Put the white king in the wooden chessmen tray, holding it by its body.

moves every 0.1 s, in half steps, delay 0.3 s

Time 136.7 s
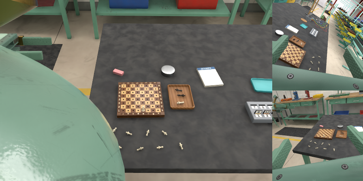C546 R545576270462507592592491538110e555629175 L442583371599507513515470406110e374611300

hold
L506506499500500503500
L517514500500500507500
L537528500501498513500
L556544498502498521500
L573556498504498530500
L583562498503498534487
L587564496503496534500
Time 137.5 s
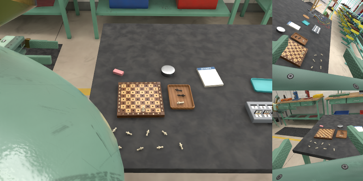C546 R545576270463507592592491538110e555629175 L448588372598514514517471406110e374610301

L590566495503496534482
L590566495503496534500
L587566496503496537487
L586568497503496537500
L584570499504496535487
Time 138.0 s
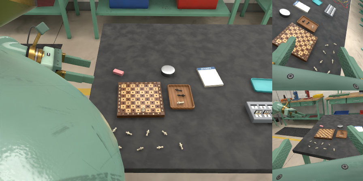C546 R545576270463507592592491538110e555629175 L471605371589542516527480406084e372603311

L579570500503498534500
L572570502501498533486
L558568505502496528500
L544562507504496525500
L529548508503498520500
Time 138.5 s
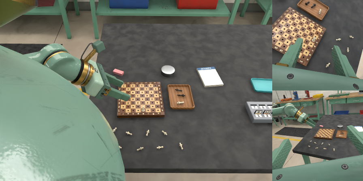C546 R545576270463507592592491538110e555629175 L495626371569570519534493406044e386584345

L517532507502498514500
R498498499 L508518503500500507500
hold
hold
hold
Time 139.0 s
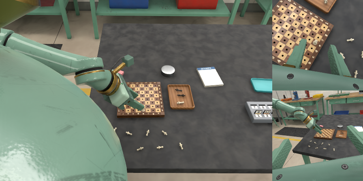C546 R545576270463507592592491538110e555629175 L503637372557579522536500407044e402569359

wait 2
L503508502502498501500
L507518505502498501492
L508528506
L510532507499500502483e533492512
L511532505
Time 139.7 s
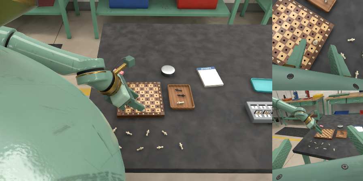C546 R545576270463507592592491538110e555629175 L503638373557579522536500407044e404567360

L512528504500500500491
L509518504
L506512502
hold
hold
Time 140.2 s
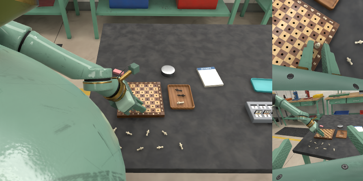C546 R545576270463507592592491538110e555629175 L506646374556580522537500407018e413564363

hold
L498500499502500501489
hold
hold
hold
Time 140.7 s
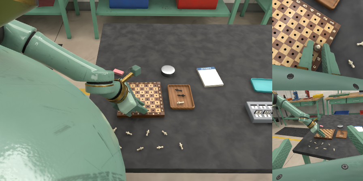C546 R545576270463507592592491538110e555629175 L507648375556579523537501407018e415564364

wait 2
L500494500
L500490500
L498486499
L500480500497500500500
L503474502492492497500
L508472506486482495500
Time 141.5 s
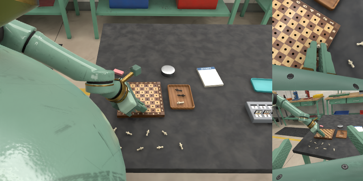C546 R545576270462507592592491538110e555629175 L507647375556580523536501407007e414564364

L516470509474468491500
L521470512462456488500
L527474517451442482500
L532478518444432482500
L533484519440428481500e533486509
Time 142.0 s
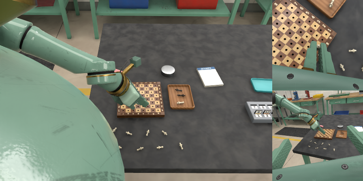C546 R545576270462507592592491538110e555629175 L509640376556580521548490413007e414562363

L535488520438428483500e540480509
L535494520437426485500e541484507
L535500520436424486500e546484508
L535506520436426486500e551484507
L535512520438426487500e548486505
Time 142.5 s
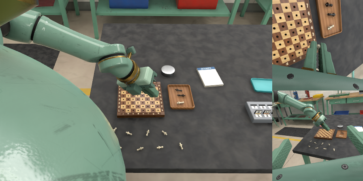C546 R545576270463507592592491538110e555629175 L518635381558580514581445480007e423558366

L532518520437426492500e551494504
L532520520437426492500e554500504
L533522519439426493500e552508503
L533524519439430496500e550514502
L530522516446436496500e549514500
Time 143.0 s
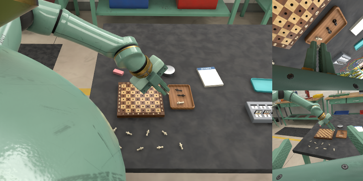C546 R545576270463507592592491538110e555629175 L528639386559581507559452565007e436556367

L524520515453446496500e540512499
L517512510467462498500e526510499
L511508505478476499500
L505504503490488500500
hold
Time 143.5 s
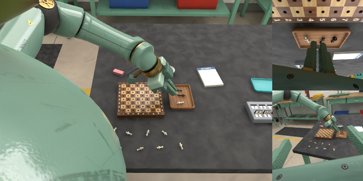C546 R545576270463507592592491538110e555629175 L535644390559580502511490599007e446559367

hold
hold
hold
hold
L498498499
hold
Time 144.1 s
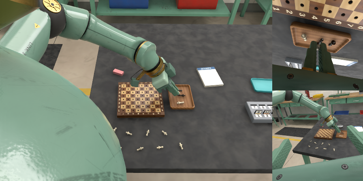C546 R545576270463507592592491538110e555629175 L537645391559581500500500600007e449560367

L498498499
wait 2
L501504498
L502512497
L503516495500500497500e508504499
L503518495e511504498
L501514498e511502498
L498510499e508500499
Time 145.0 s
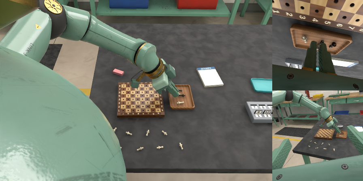C546 R545576270463507592592491538110e555629175 L537648390560580500500500600007e450561367

hold
hold
hold
L500498500500500500504
hold
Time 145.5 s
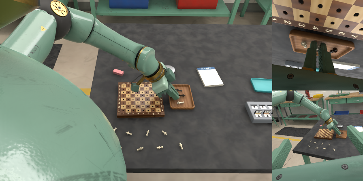C546 R545576270462507592592491538110e555629175 L538650390560580500500500600007e451561367

hold
hold
L498496499
L498490499
L496476499
L491456499
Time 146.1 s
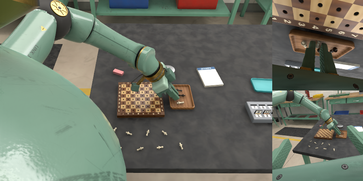C546 R545576270463507592592491538110e555629175 L538650390560580500500500600011e452561367

L485438497
L482426497
L481424499500500500530
L481430499
L484446498497500500540
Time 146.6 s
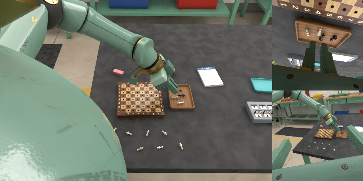C546 R545576270462507592592491538110e555629175 L535639390560580500500500600011e448554366

L488466499497500500519
L493482500
L497492500
hold
hold
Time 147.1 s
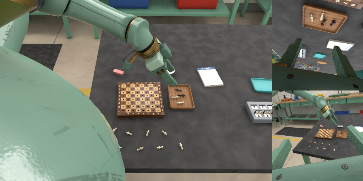C546 R545576270462507592592491538110e555629175 L531625390560580500500500600060e441544364

hold
hold
hold
hold
hold
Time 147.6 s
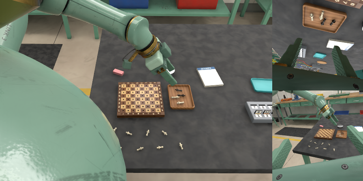C546 R545576270462507592592491538110e555629175 L531625390560580500500501600060e441543364

hold
hold
hold
hold
hold
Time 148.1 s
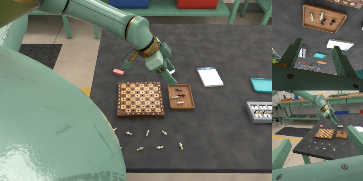C546 R545576270462507592592491538110e555629175 L531625390560580500500501600060e441543364

done
